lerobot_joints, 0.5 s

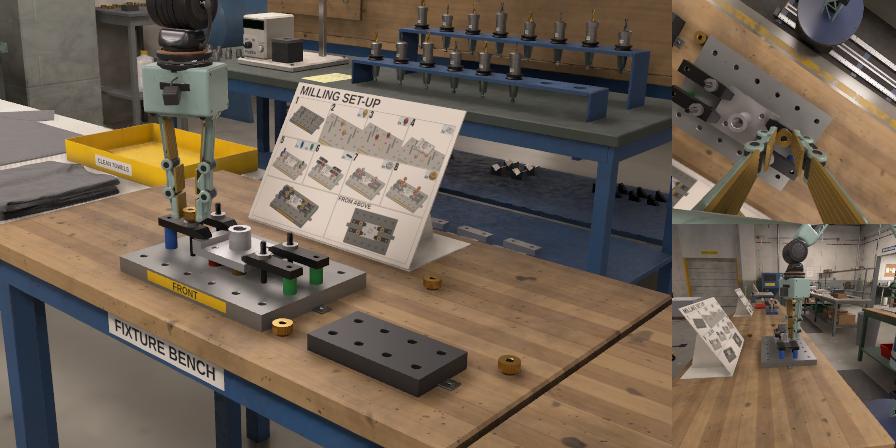R joints -9 41 100 0 39 163, 810 120 971, 0 0 -100, -43 90 0, 29. Torso joints 159. Camera -124 -1056 1436, 70 63 -32, 67 -74 1
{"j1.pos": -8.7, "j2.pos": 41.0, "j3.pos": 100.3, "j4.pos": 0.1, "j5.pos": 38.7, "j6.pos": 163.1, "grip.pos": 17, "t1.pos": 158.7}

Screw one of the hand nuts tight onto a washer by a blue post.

{"j1.pos": -8.7, "j2.pos": 41.0, "j3.pos": 100.3, "j4.pos": 0.1, "j5.pos": 38.6, "j6.pos": 165.1, "grip.pos": 26, "t1.pos": 158.7}
